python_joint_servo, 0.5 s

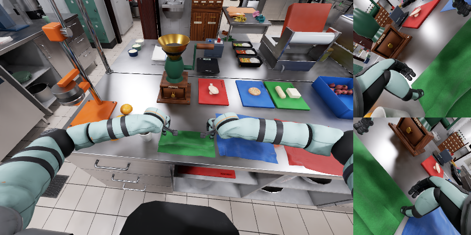R joints 63 48 -77 110 57 -83 104, 475 -109 889, -4 0 -100, 99 11 -4, 33, tips 13 17 104, 18 63 105, 3 63 105. L joints 51 40 -60 109 56 -95 97, 475 98 889, -4 1 -100, -100 9 4, 34, tips 13 -16 104, 17 -63 105, 3 -63 105. Torso joints 299. Base. Head 6 46. Camera 111 8 1424, 64 7 -77, 10 -100 -1
right.servo_j([1.106, 0.835, -1.340, 1.924, 1.000, -1.443, 1.809])
right.gripper.move(0.033)
right.move_thumb(0.013, 0.017, 0.104)
right.move_index(0.018, 0.063, 0.105)
right.move_middle(0.003, 0.063, 0.105)
left.servo_j([0.884, 0.706, -1.053, 1.902, 0.977, -1.651, 1.691])
left.gripper.move(0.034)
left.move_thumb(0.013, -0.016, 0.104)
left.move_index(0.017, -0.063, 0.105)
left.move_middle(0.003, -0.063, 0.105)
torso.move(0.299)
base.move(0.000, 0.000, 0.000)
head.move(0.098, 0.799)

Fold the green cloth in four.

right.servo_j([1.099, 0.830, -1.342, 1.915, 0.986, -1.434, 1.806])
right.move_thumb(0.013, 0.016, 0.105)
right.move_middle(0.003, 0.062, 0.105)
left.servo_j([0.879, 0.702, -1.056, 1.890, 0.962, -1.637, 1.685])
left.move_middle(0.003, -0.062, 0.105)
head.move(0.100, 0.799)
